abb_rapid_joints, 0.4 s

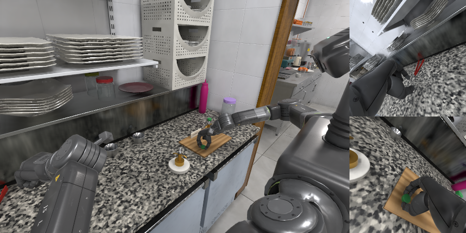R joints 76 59 -94 106 -137 55 -116, 509 -271 873, 0 0 -100, 100 -1 0, 20, tips 15 29 124, 24 64 126, 6 65 125, -10 40 62, -21 40 56. L joints 65 80 -51 116 42 -73 61, 499 451 1097, 31 15 -94, -85 -39 -34, 9, tips 15 -29 124, 15 -64 125, 6 -44 74, -10 -40 66, -21 -39 60. Torso joints 316. Base. Camera 26 468 1471, 63 -64 -43, -70 -71 4
T_ROB_R: MoveAbsJ [76.2,59.0,-93.9,106.1,-136.6,54.9,-115.9], vmax, fine, tool0;
T_ROB_R: g_MoveTo 20.5;
T_ROB_R: Set_thumb [15.5,28.9,124.1];
T_ROB_R: Set_index [23.6,64.2,125.6];
T_ROB_R: Set_middle [6.1,64.6,125.2];
T_ROB_R: Set_ring [-9.7,40.3,62.0];
T_ROB_R: Set_little [-20.8,39.9,56.1];
T_ROB_L: MoveAbsJ [64.6,79.8,-50.7,115.6,42.4,-73.3,60.6], vmax, fine, tool0;
T_ROB_L: g_MoveTo 9.3;
T_ROB_L: Set_thumb [14.9,-29.4,124.3];
T_ROB_L: Set_index [15.2,-63.6,125.0];
T_ROB_L: Set_middle [6.3,-43.9,74.2];
T_ROB_L: Set_ring [-9.6,-40.0,66.3];
T_ROB_L: Set_little [-21.4,-38.6,60.0];
Set_torso [315.5];
Set_base [0.0,0.0,0.0];

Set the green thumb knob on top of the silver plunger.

T_ROB_R: MoveAbsJ [82.2,55.8,-93.4,108.1,-127.0,54.7,-128.7], vmax, fine, tool0;
T_ROB_R: g_MoveTo 5.5;
T_ROB_R: Set_thumb [16.3,40.8,120.9];
T_ROB_R: Set_index [22.7,58.1,123.9];
T_ROB_R: Set_middle [5.9,59.1,123.3];
T_ROB_R: Set_ring [-9.7,40.2,57.8];
T_ROB_R: Set_little [-20.9,40.3,53.7];
T_ROB_L: g_MoveTo 9.7;
T_ROB_L: Set_thumb [15.3,-29.2,124.7];
T_ROB_L: Set_index [15.6,-64.3,125.6];
T_ROB_L: Set_middle [6.2,-43.7,74.6];
T_ROB_L: Set_ring [-9.7,-40.1,66.4];
T_ROB_L: Set_little [-21.3,-38.6,60.1];
